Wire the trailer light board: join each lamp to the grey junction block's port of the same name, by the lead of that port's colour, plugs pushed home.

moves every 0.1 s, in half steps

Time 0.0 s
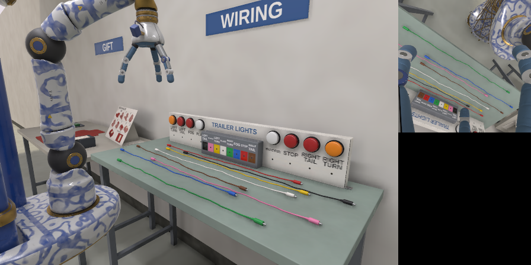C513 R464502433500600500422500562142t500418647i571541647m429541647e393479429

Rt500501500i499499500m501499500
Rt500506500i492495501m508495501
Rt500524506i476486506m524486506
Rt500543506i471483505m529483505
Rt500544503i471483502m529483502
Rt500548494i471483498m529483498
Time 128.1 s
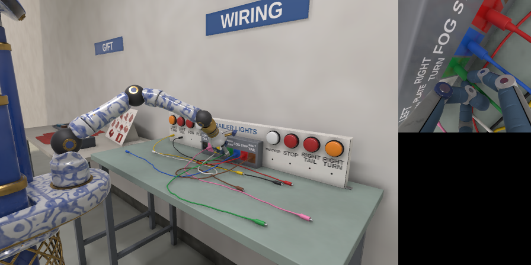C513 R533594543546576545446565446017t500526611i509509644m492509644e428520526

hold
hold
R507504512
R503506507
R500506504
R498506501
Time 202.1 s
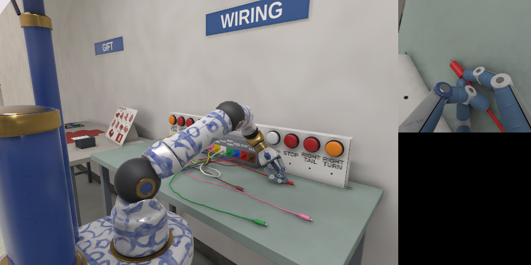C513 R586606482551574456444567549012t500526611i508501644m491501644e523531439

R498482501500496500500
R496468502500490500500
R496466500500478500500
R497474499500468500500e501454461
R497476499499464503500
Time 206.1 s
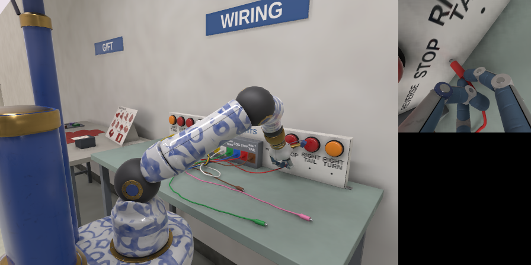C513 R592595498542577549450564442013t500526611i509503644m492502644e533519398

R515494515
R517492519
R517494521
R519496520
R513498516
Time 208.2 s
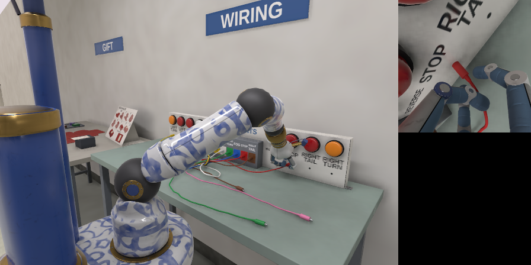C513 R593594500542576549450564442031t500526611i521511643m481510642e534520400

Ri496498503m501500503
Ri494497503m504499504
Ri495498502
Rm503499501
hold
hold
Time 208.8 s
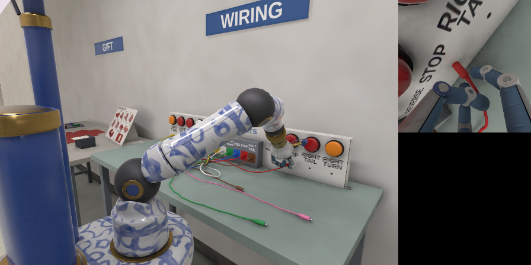C513 R593594500542577549450564442025t500526611i515509647m485509646e533520400

R490482491500506500500e491484493
R479464481500512500500e476462488
R465456473499522498500e458438498
R456460473500532500500
R448468474500538500500
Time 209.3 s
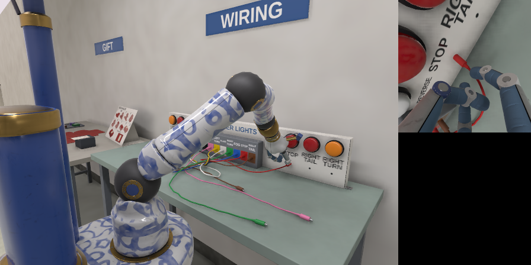C513 R587586495549576542442565450024t500526611i515509647m485509646e526508399

R441478477500540500500
R436490481499540498500
R435498484499538498500
R435502484498538501500
R433504484498540501500e472486531
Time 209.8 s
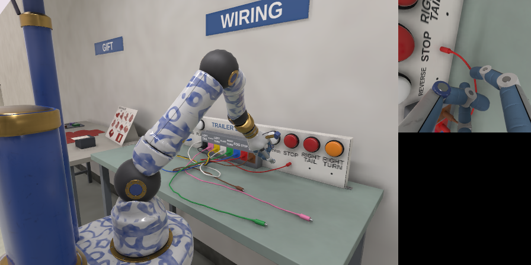C513 R571584488561576523429566473024t500526611i515509647m485509646e511496406

R431506485498540501500
R432506487500538500500
R434506486500538500500
R434506486498540501500
R433508484498540501500
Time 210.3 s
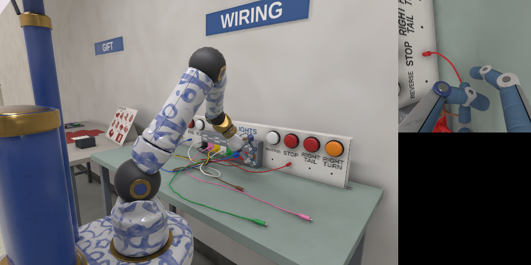C513 R554585484566575501425566499024t500526611i515509647m485509646e505494415

R431506485498540501500
R433506484498538501500
R434508486498538501500
R436510485500540500500e497516536
R437514485500540500500
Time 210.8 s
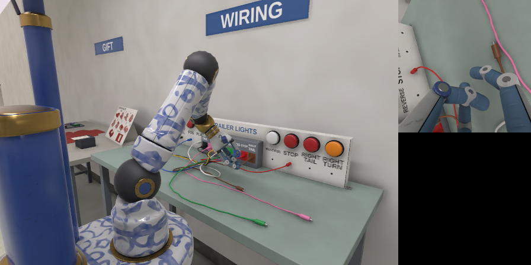C513 R537586479563574478430567526024t500526611i515509647m485509646e501496424

R447528483499540503500
R460540482499538503500
R482546483498528501500
R501544487498516501500
R506526493500508500500
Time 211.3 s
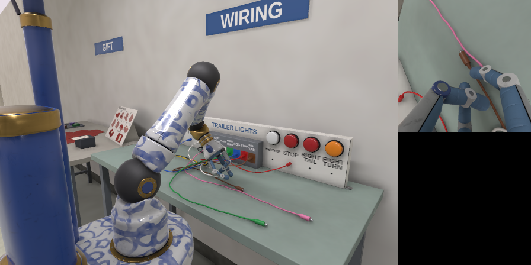C513 R529596474554574461440567543024t500526611i515509647m485509646e503502432

hold
R500500500
hold
R503500501500502500500
R511504500500512500500
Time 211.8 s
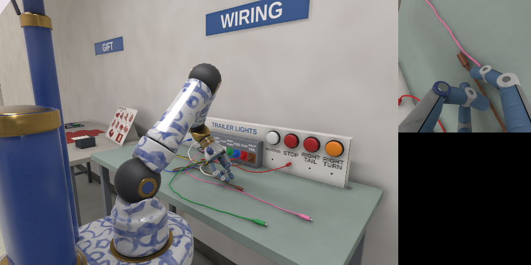C513 R529597473554574460441567545024t500526611i515509647m485509646e504503433

R521510498501524502500
R524514496501530502500
R523516497500530500500
R519520499500524500500
R514522498500516500500e520528511
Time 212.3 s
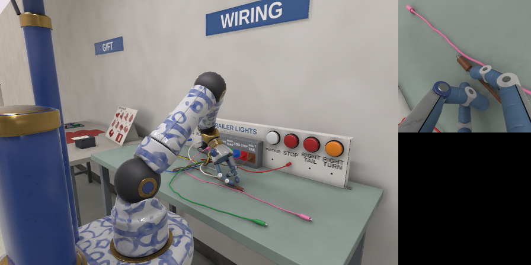C513 R535601473542575449452567557024t500526611i515509647m485509646e508509437

R507522497500508500500
R505518496
R504512490
R506506482
R505506485m499502502
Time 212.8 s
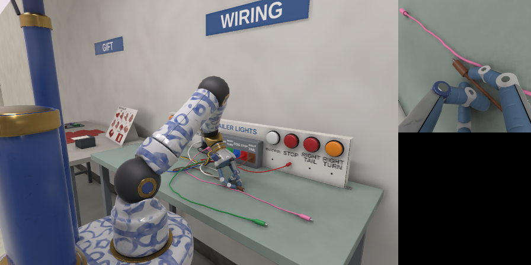C513 R536604471541575447454567559022t500526611i513507645m486507645e511512437

R503508492i503504503m499503503
Ri505506504m498505504
R503508497i507509505m497509504
Ri509512505m495512504
R503508497i511514505m493515503
Ri491496498m509497497
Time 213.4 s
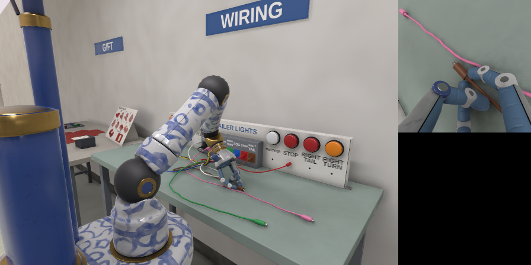C513 R536604470541575447455567559021t500526611i513507646m487506646e511511436

Ri479489487m521490486
hold
Ri485495490m515494490
Ri486500493m514499493
hold
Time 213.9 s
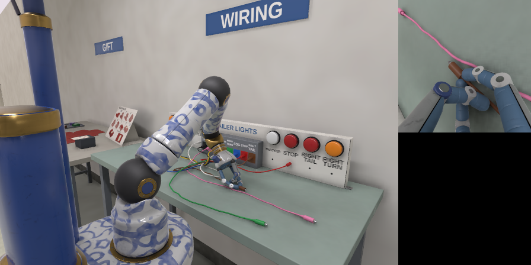C513 R536606470540575447454567559013t500526611i509499643m491500643e511512436

hold
hold
hold
hold
R499478503500496500500
R495458504500490500500
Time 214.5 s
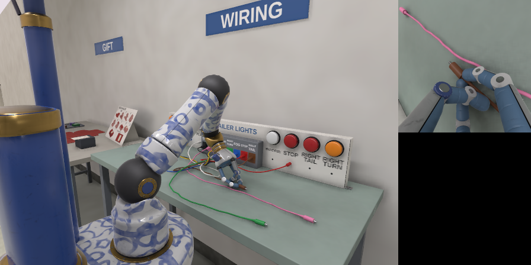C513 R536603470542575448453566558013t500526611i508500643m491500643e510511436

R494444502500478500500
R497442503500468500500
R506442504500464500500
R517446504498464501500e483462457
R533458502498464501500e491470456
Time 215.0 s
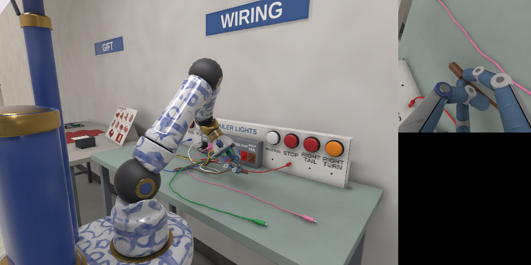C513 R539588472554575462438566542013t500526611i508500643m491500643e504500427

R548472500500464500500e495474457
R556486499500464500500e499478460
R559494497499462498500e504484462
R561500496499462498500
R559500497500462500500
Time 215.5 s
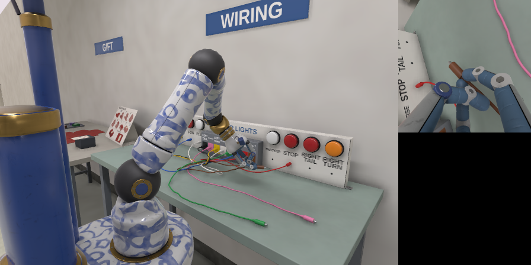C513 R554586472564575482428566518013t500526611i508500643m491500643e505495417

R559500497500464500500
R560500495500464500500
R561500496500464500500
R561500496502462499500
R561500496502462499500
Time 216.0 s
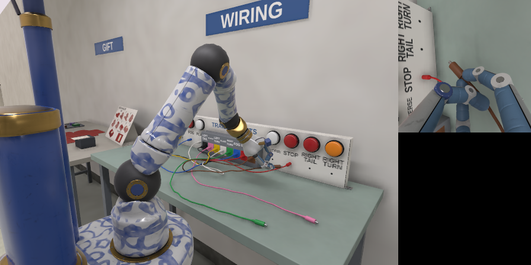C513 R570586472566575504425566493013t500526611i508500643m491500643e506493407

R560500495500462500500
R561500496500464500500e522508459
R561500496500464500500
R564502498500462500500
R562504498503464501500
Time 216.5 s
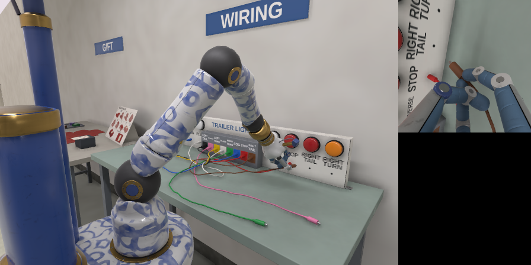C513 R586587472560576525431566468013t500526611i508500643m491500643e512496397

R561508501503464501500
R559514506500464500500
R555524512500462500500
R548530517502464499500
R539532521502474499500
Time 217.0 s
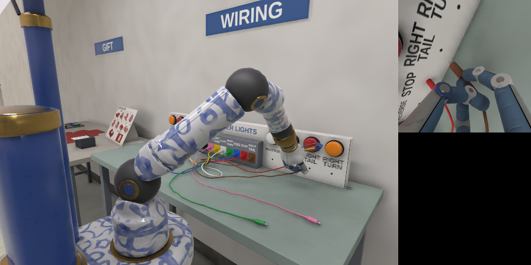C513 R599592476549576544444566449013t500526611i508500643m491500643e526508388

R528530521500484500500
R514520514500492500500
hold
hold
hold
hold
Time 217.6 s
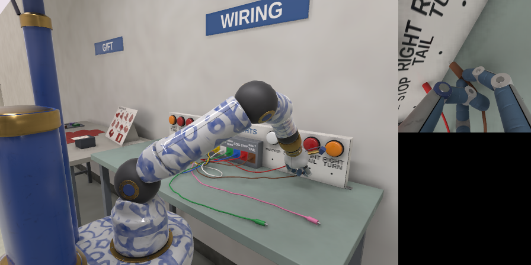C513 R602596478547576546447566446013t500526611i508500643m491500643e531515388

R506496504504500498500
R514494507506500498500
R517494510
R514496514504500498500
R512500513
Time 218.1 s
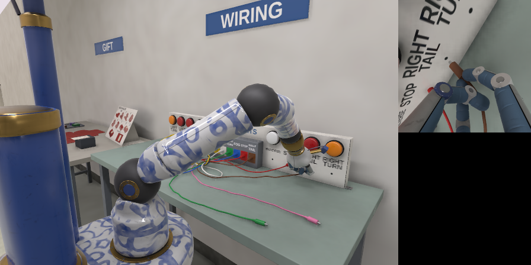C513 R605595480547574548448568448013t500526611i508500643m491500643e532517388

R509502511
R506502510
R506502508
R508498510
R512494513
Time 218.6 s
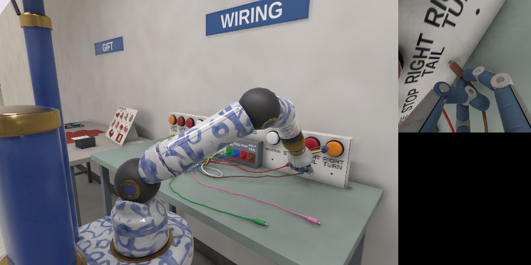C513 R607595483548573549448568448013t500526611i508501643m491501643e534519390

R512494514
R516494517
R517494519
R517496519
R513496516i486492492m514492492
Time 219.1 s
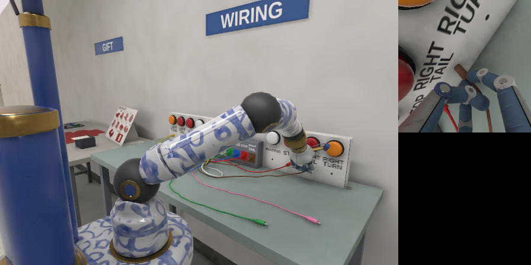C513 R609594486547574548448568448017t500526611i509508644m491508645e535522393

Ri486492492m514491492
hold
Rm514490491
hold
R505502507
R500504500e501502493
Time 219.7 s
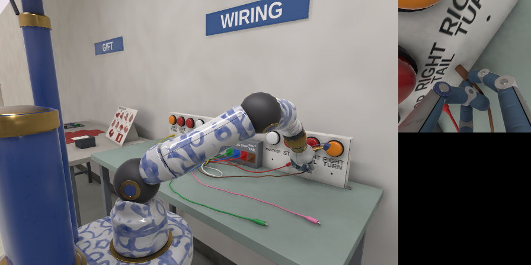C513 R609593486547574548448568448017t500526611i509509645m491509645e535522393

R496506495
R493504494
R494502496
Ri486497492m514496492
Ri486498493m514497493
hold
Ri503503499m497503499
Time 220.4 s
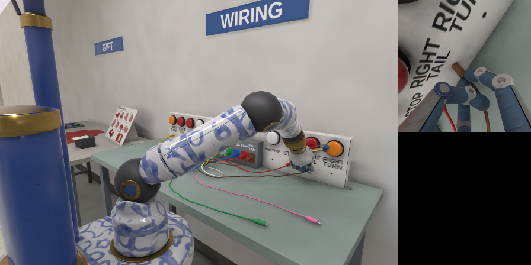C513 R608594485548573549448568448013t500526611i509503644m492503644e535521391

Ri512507498m488507498
hold
Ri513508499m487508499
Ri503502503m497502503
Ri497499504m503500504
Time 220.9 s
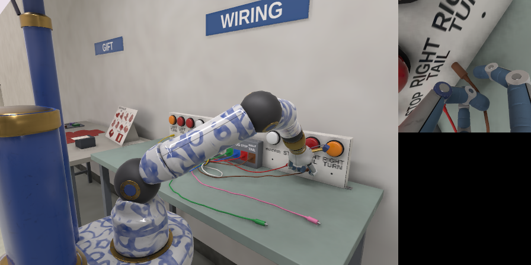C513 R608594484548573549448568448033t500526611i521511643m479511643e535521391

Ri494498504m506498504
hold
hold
Ri498499500
hold
hold
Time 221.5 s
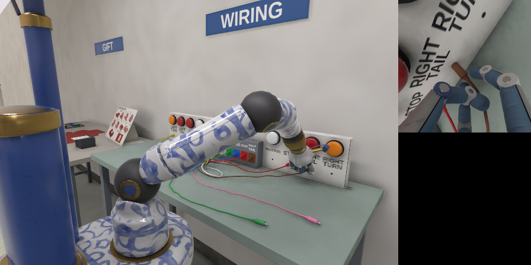C513 R608594484548573549448568448025t500526611i515509646m484509646e535521391

R490482491500504500500
R479464481500510500500
R473456470500522500500
R471462466500534500500
R468468464500538500500
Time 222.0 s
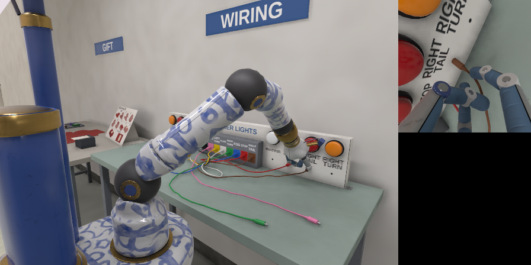C513 R603586478556573539440568459024t500526611i515509646m485509646e526508392

R467476457500538500500
R469486452498538501500e454456515
R469496450498540501500e462466513
R471502451498540501500
R471502451500538500500
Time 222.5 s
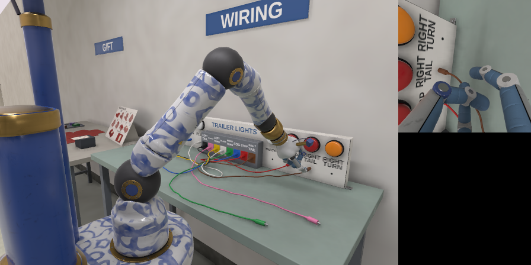C513 R595584464566573518429568482024t500526611i515509646m485509646e514496396

R471504449501538502500
R471504449499540503500
R472504449499540503500
R472504449498540501500
R472506447498540501500
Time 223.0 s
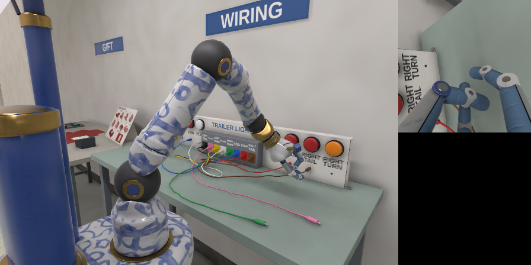C513 R588585449568573494427568508024t500526611i515509646m485509646e507492399

R473504450499538503500
R471506451499538503500e496498502
R472504449499538503500
R473504450499540503500
R473506450500540500500
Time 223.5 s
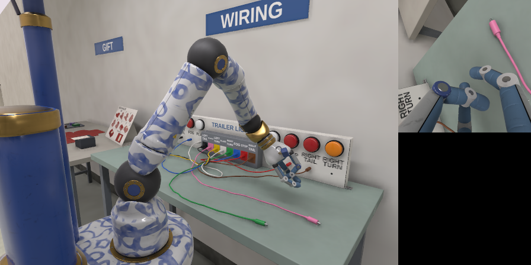C513 R580586435561574471433567533024t500526611i515509646m485509646e505491400

R475510450500538500500
R479514448499538503500
R485526452499540503500
R494536459498538501500
R501542471498528501500
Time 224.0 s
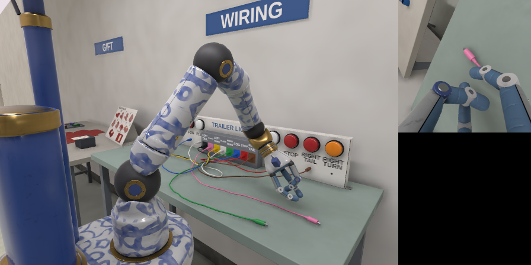C513 R576592423547574452448567553024t500526611i515509646m485509646e508493401

R508540482500518500500
R505526491500508500500
hold
hold
hold
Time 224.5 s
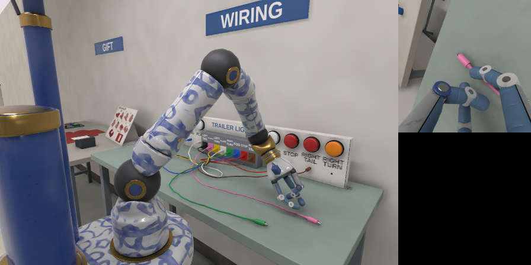C513 R577597421544574450451567555024t500526611i515509646m485509646e513497403

R513512488500504500500e516512491
R522524476500506500500
R524532475500506500500
R517532482502504499500
R509526490
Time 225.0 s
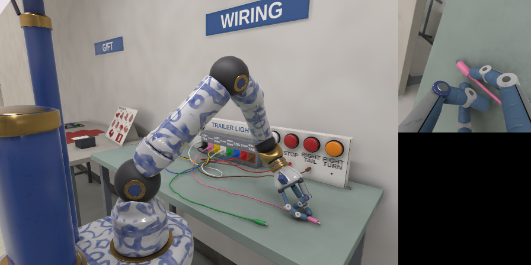C513 R581604416542574448453567558024t500526611i515509646m485509646e518501402

R504520494500500500500
hold
R500508500i501503501m500503501
R502506499i502506502m500506502
Ri502509504m500509503
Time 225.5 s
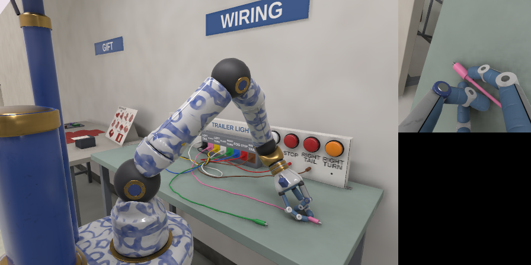C513 R581605416542574448453567558022t500526611i515506645m485506646e519502402

Ri490501501m511501500
Ri478492489m524491487
Ri480493489m522492487
Ri486498492m516495490
Ri486501493m516498491
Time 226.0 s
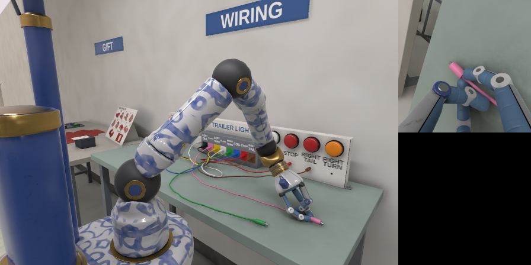C513 R581606416542574448453567558013t500526611i509501644m492502644e519502402

hold
Rm515499492
Rm515498492
Ri485501493
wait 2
R496476502500496500500
R495450504500490500500
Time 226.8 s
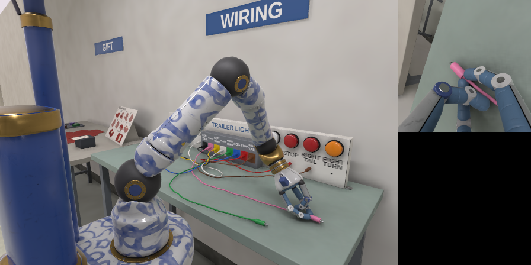C513 R581602416543574449452567557013t500526611i510502645m492502644e518501402

R491430510500478500500
R490424517500468500500
R487430538500462500500
R485448558500462500500e455470490
R485472573498462501500
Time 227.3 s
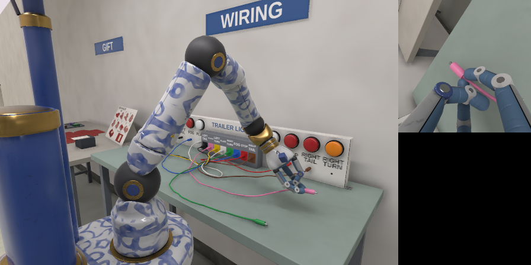C513 R578586426557574464437567540013t500526611i509502645m492502644e504490398

R485490580498460501500
R485498584500460500500
R487500583501462502500
R487500583501462502500
R487500583500460500500
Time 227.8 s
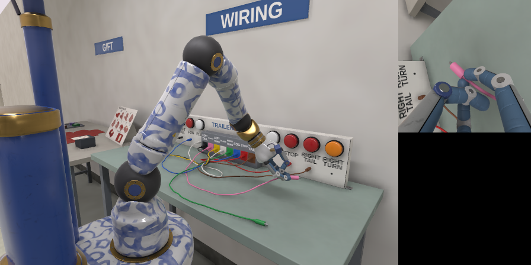C513 R575586449565575486427566515013t500526611i509502645m492502644e502489401

R485500584502460499500
R485500584502460499500
R487500583500462500500e513508505
R487500583501460502500e519512505
R487500583501460502500
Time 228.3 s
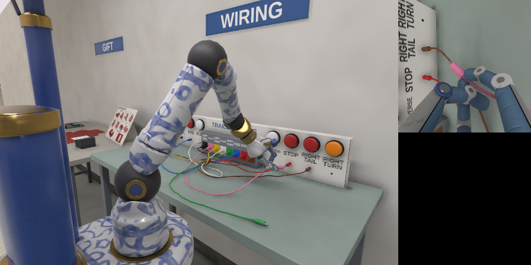C513 R571586472565575510426566488013t500526611i510502645m492502644e505491404

R486500581502460499500
R489500583502462499500
R489500583500462500500
R491504584500460500500
R495510582502460499500
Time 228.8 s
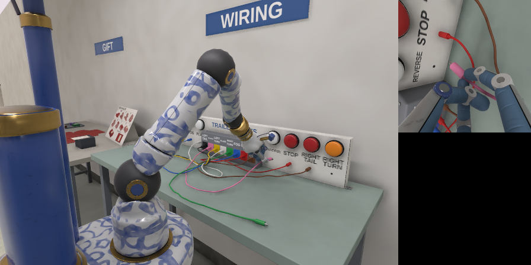C513 R567587495558575532435566463013t500526611i509502645m492502644e510496408

R506520573503462501500e546540511
R519532561501464502500e551548509
R527536545500474500500e546546511
R526534531502484499500
R514520514
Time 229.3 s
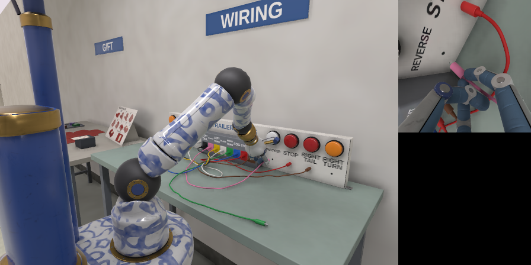C513 R572595508548575545445566449013t500526611i509502645m492502644e521507412

hold
hold
hold
R502500499
hold
R503500503
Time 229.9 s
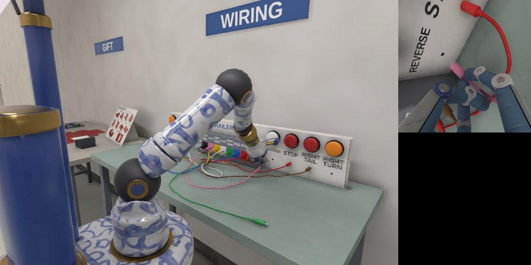C513 R572595509548575545445566449013t500526611i509502645m492502644e522508412

R509498507
R515498511
R516498513
R513500512
R511502511501500497500
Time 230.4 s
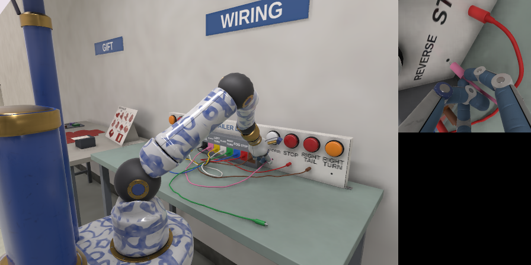C513 R576595511549575545445566449013t500526611i509502645m492502644e524510414

R508502510
R506502510
R506500510
R511496511
R514494514
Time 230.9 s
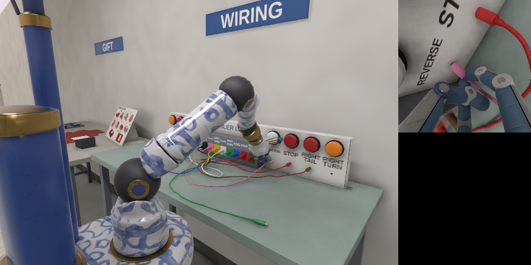C513 R578595514549574545446567449014t500526611i510504645m493505644e524512416

R515494515
R516494517
R518494518500500500500
R516496517
hold
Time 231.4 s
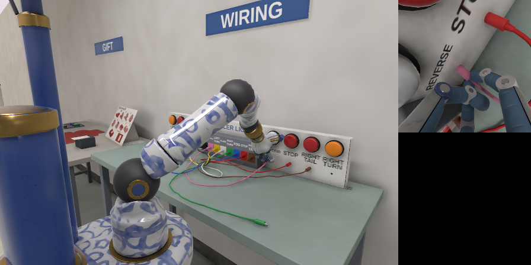C513 R579593516549575545445566449021t500526611i511512646m493512645e525514417

R512502513
hold
hold
R507504506
R503506501
R498508496
